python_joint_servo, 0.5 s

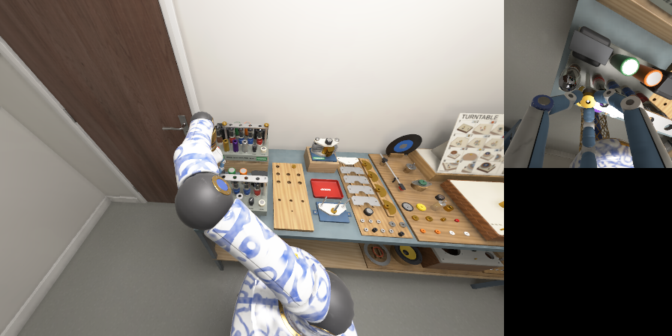R joints -73 49 -60 78 42 76 110, 476 337 1058, 0 -1 -100, -12 -99 1, 19, tips 0 -18 146, 14 10 146, -14 10 146. Torso joints 591. Base. Head 3 48. Camera 19 156 1614, 67 4 -74, 5 -100 0
arm.servo_j([-1.275, 0.853, -1.045, 1.362, 0.727, 1.333, 1.914])
arm.gripper.move(0.019)
arm.move_thumb(0.000, -0.018, 0.146)
arm.move_index(0.014, 0.010, 0.146)
arm.move_middle(-0.014, 0.010, 0.146)
torso.move(0.591)
base.move(0.000, 0.000, 0.000)
head.move(0.055, 0.837)

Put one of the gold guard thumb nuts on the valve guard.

arm.servo_j([-1.279, 0.851, -1.048, 1.372, 0.729, 1.325, 1.919])
arm.gripper.move(0.027)
arm.move_thumb(0.000, -0.022, 0.146)
arm.move_index(0.018, 0.013, 0.146)
arm.move_middle(-0.018, 0.012, 0.146)
